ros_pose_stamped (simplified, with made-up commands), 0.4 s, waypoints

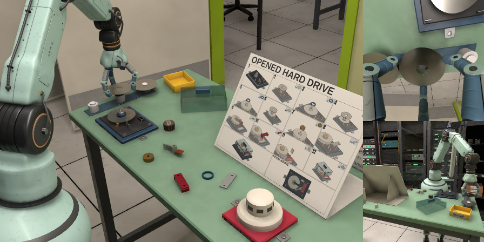R 490 163 57, 0 0 -100, -50 87 0, 86, tips 0 -54 147, 43 24 147, -43 25 147. Base. Camera -558 -813 748, 71 48 -51, 53 -85 -6
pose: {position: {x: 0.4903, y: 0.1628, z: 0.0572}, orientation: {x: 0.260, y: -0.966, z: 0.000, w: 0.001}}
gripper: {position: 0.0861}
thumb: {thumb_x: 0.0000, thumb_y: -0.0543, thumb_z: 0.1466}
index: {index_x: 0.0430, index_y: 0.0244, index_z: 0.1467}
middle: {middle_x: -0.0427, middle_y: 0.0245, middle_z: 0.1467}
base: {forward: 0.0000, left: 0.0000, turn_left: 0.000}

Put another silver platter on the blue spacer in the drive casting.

pose: {position: {x: 0.4096, y: 0.0927, z: 0.0718}, orientation: {x: 0.331, y: -0.944, z: -0.002, w: -0.003}}
gripper: {position: 0.0712}
thumb: {thumb_x: 0.0000, thumb_y: -0.0529, thumb_z: 0.1463}
index: {index_x: 0.0378, index_y: 0.0221, index_z: 0.1465}
middle: {middle_x: -0.0374, middle_y: 0.0220, middle_z: 0.1464}
